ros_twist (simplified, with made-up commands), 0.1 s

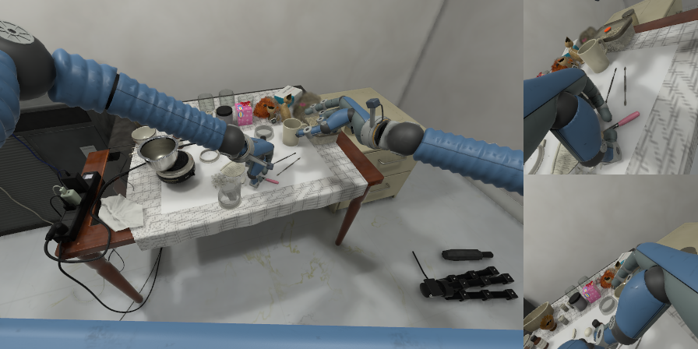R 800 -140 222, 30 84 -45, 95 -31 5, 66, tips 27 14 198, 27 142 200, 11 70 120, -18 65 107. L 743 16 8, 3 -1 -100, -93 37 -3, 7, tips 30 -52 176, 32 -99 178, 11 -70 120, -18 -65 107. Camera 102 -1 670, 70 2 -71, 2 -100 0

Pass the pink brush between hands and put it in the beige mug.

right_twist: {linear: {x: 0.000, y: 0.000, z: 0.000}, angular: {x: 0.00, y: 0.00, z: 0.00}}
right_gripper: {position: 0.054}
right_thumb: {thumb_x: 0.000, thumb_y: 0.031, thumb_z: -0.001}
right_index: {index_x: 0.001, index_y: -0.055, index_z: -0.001}
right_middle: {middle_x: 0.000, middle_y: 0.000, middle_z: 0.000}
right_ring: {ring_x: 0.000, ring_y: 0.000, ring_z: 0.000}
left_twist: {linear: {x: 0.003, y: 0.000, z: -0.008}, angular: {x: 0.00, y: 0.00, z: 0.00}}
left_gripper: {position: 0.007}
left_thumb: {thumb_x: 0.000, thumb_y: 0.000, thumb_z: 0.000}
left_index: {index_x: 0.000, index_y: 0.000, index_z: 0.000}
left_middle: {middle_x: 0.000, middle_y: 0.000, middle_z: 0.000}
left_ring: {ring_x: 0.000, ring_y: 0.000, ring_z: 0.000}
